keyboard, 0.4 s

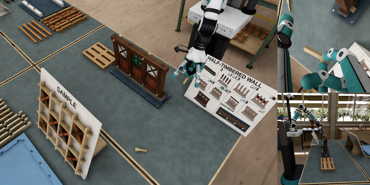R 251 730 643, -19 93 -33, 90 30 33, 69, tips 0 -94 145, 11 -5 144, -13 -16 94, -9 9 145, -103 -34 136. Base. Camera 1007, -1 81 59, 100 1 0

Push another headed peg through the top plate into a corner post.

> a34 r29 w89 i2 e5 l1 x15
